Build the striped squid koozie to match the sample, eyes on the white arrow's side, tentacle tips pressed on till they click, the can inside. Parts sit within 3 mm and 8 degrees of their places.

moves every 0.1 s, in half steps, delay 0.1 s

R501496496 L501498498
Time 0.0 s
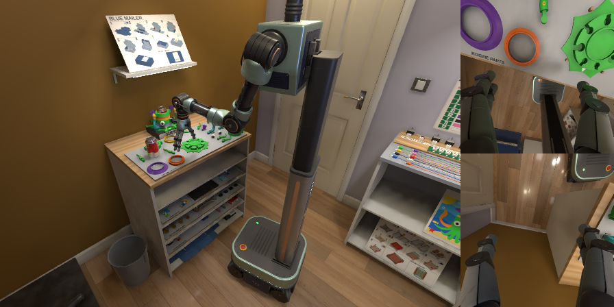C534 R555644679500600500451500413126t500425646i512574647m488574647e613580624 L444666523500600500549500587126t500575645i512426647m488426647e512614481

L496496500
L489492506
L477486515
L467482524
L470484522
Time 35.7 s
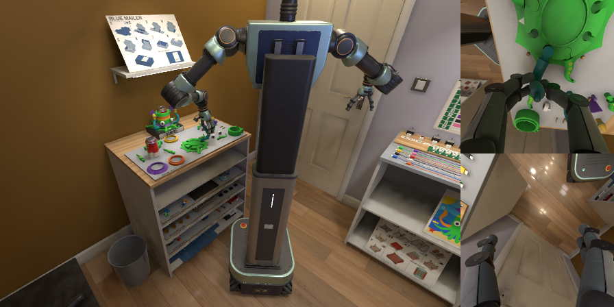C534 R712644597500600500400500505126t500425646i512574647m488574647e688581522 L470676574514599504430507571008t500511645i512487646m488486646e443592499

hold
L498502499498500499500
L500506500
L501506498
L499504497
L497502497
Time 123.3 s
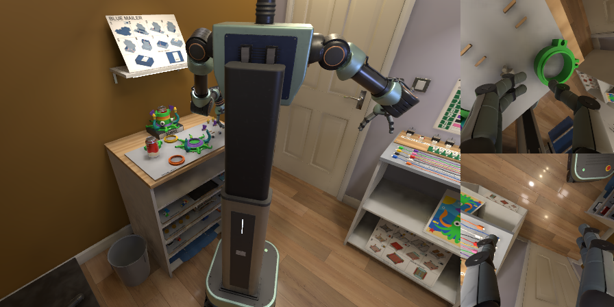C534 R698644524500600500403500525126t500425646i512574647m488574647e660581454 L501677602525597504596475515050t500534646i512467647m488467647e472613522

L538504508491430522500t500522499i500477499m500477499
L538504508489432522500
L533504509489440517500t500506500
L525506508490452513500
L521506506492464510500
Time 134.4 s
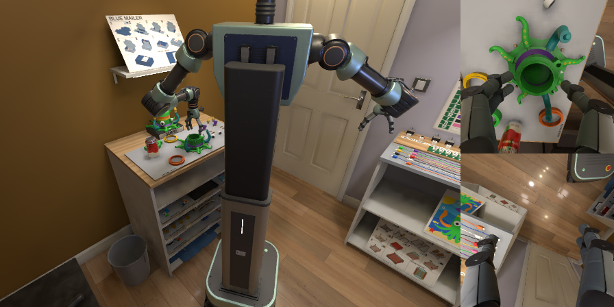C534 R698644523500600500403500525126t500425646i512574647m488574647e660581454 L453666567499600499577500436072t500546645i512457646m488456647e424601494

L559472547493436506500t500496500i500512500m500512500
L566488550493424506500t500494500i500512500m500512500
L566500550491420505500t500491500i500505500m500505500
L563512548490422505500t500488500i500505500m500505500
L556526544492428503500t500488500i500503500m500504500
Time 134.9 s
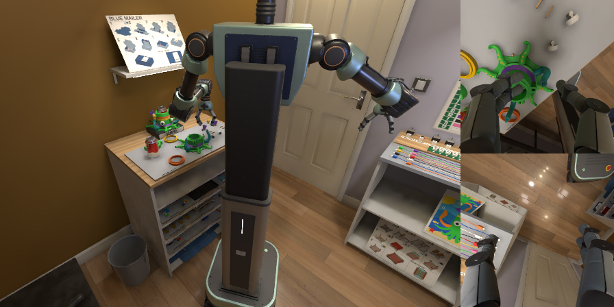C534 R699645524500600500403500524126t500425646i512574647m488574647e660581454 L470664581498599490600502500050t500536646i512470647m488469647e451614510

L543546532495446502500t500498499i500505499m500505499
L528562522497464501500t500498500i500502500m500502500
L513564510500484500500t500496500i500502500m500502500
L503558503500494500500t500490498i500505499m500505499
L500540500t500499500i500501500m500501500
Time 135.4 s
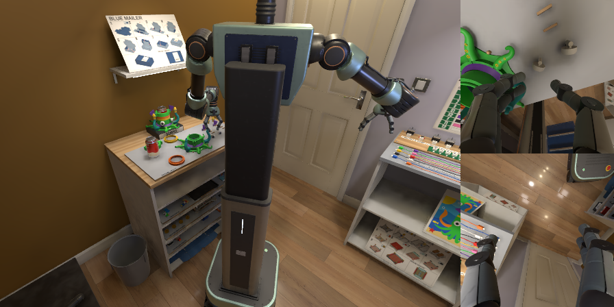C534 R698644524500600500403500524126t500425646i512574647m488574647e660581454 L477680587500599485595504529036t500527645i512474646m488474646e463614517

L498522499t500501500i500499500m500499500
L496510499t500503501i500497501
hold
hold
L499500497
hold
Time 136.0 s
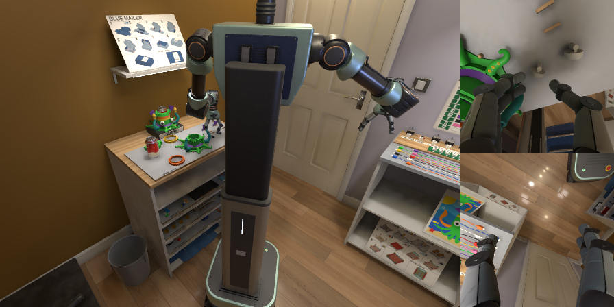C534 R698644524500600500403500525126t500425646i512574647m488574647e660581454 L477683587500599486595504529038t500528645i512473647m488473646e464614517

L498508499
L497518501
L497524501501500498500
L498526499
L499522497
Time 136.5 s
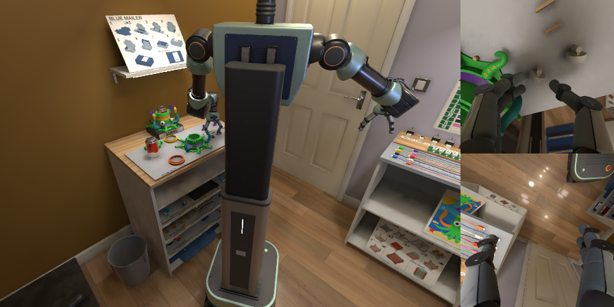C534 R698644524500600500403500525126t500425646i512574647m488574647e660581454 L477687587501599486595503530038t500528645i512473647m488473646e465614518

L498514499
L498504499502500501500
hold
hold
hold
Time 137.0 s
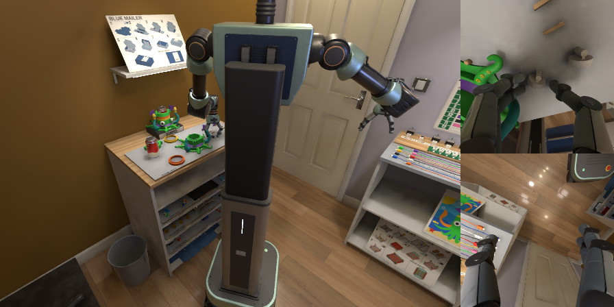C534 R698644524500600500403500524126t500425646i512574647m488574647e660581454 L477690587500599487595504529038t500528645i512473647m488473646e465614518

Lt500495500i500505500m500504500
hold
Li500505500m500504500
Lt500495500i500505500m500504500
Li500505500m500504500
Lt500496500m500504500
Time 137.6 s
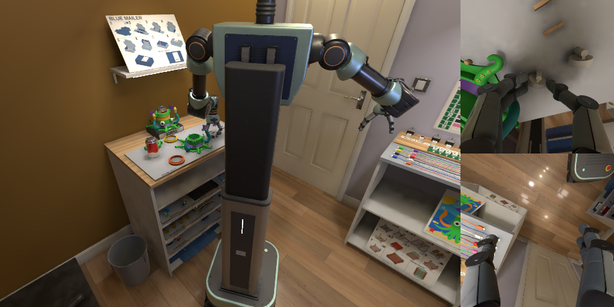C534 R698644524500600500403500525126t500425646i512574647m488574647e660581454 L477690587500599487595504529026t500522645i512479647m488478646e465614518

Lt500499499i500502499m500501500
Lt500496498i500504498m500502499
Lt500493497i500506497m500503498
Lm500504499
Lt500493498i500507498
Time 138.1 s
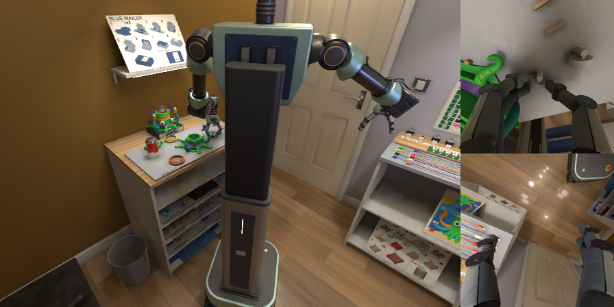C534 R698644524500600500403500525126t500425646i512574647m488574647e660581454 L477690587500599487595504529021t500520644i512480646m488483645e465614518

hold
Li500508498
Li500509498m500501500
hold
L498496499
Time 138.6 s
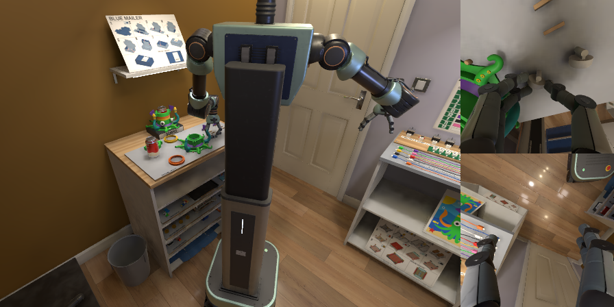C534 R698644524500600500403500525126t500425646i512574647m488574647e660581454 L477690587500599487595504529019t500519644i512480647m488485645e465614518

L498490499
L499474497
L497454497
L497436497500506500500
L498422499498516499500
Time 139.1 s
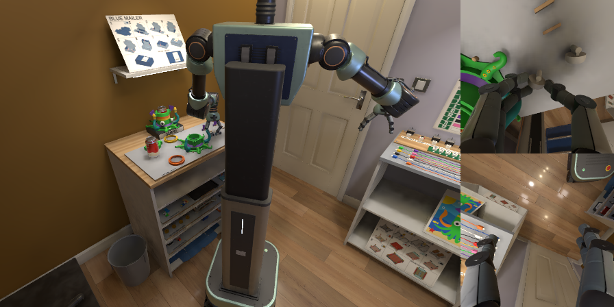C534 R698644524500600500403500525126t500425646i512574647m488574647e660581454 L477683587500599487596504529019t500519644i512480647m488485645e463615516

L498428499496534500500
L498450499496558500500
L501468498495574502500
L500474496494580504500
L497478492494580504500
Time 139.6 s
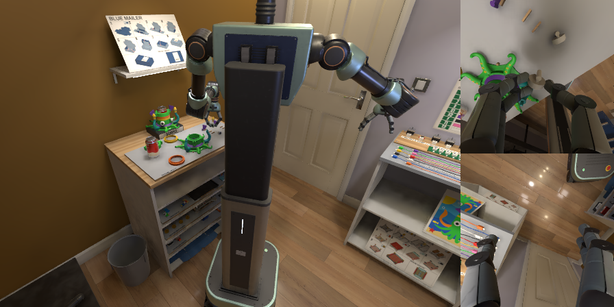C534 R698644524500600500403500525126t500425646i512574647m488574647e660581454 L477668587492599485598505480019t500519644i512480647m488485645e466615517

L495480490497578503500
L494484487496578505500
L493486486498580506500
L491488484498582506500
L491492484498580506500
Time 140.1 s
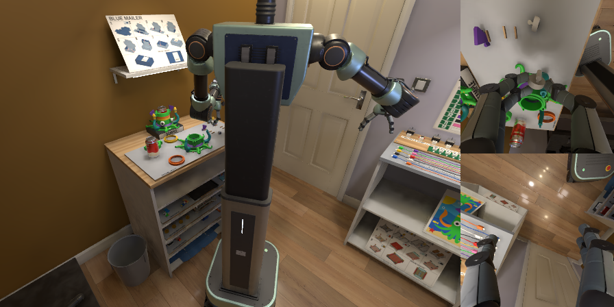C534 R698644524500600500403500524126t500425646i512574647m488574647e660581454 L476663584479598493558507419019t500519644i512480647m488485645e469617510

L490494481500578506500
L490496481502578507500t500494499i500510497m500501500
L490498481502580505500
L488500480502580505500
L488500482502580505500
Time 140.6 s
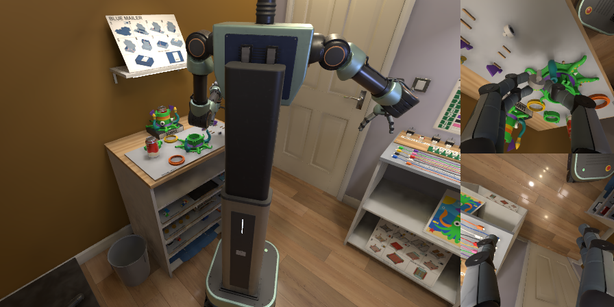C534 R699644524500600500403500525126t500425646i512574647m488574647e660581454 L474662580475596512486509401019t500519645i512480647m488486645e466620495

L488500482503580503500
L488500482505580504500
L488500482505580504500
L488498482506578502500
L486498481506580500500
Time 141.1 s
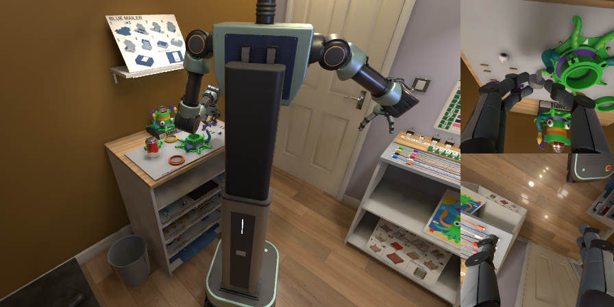C534 R698644524500600500403500525126t500425646i512574647m488574647e660581454 L472662576488594531422510438019t500519645i512480647m488486645e449616483

L485500483504580500500t500495498m500499500
L485500483504580500500
L487500484505580498500i500509498
L487500484506578496500t500494498
L485500483506578496500t500492498i500510497m500501500
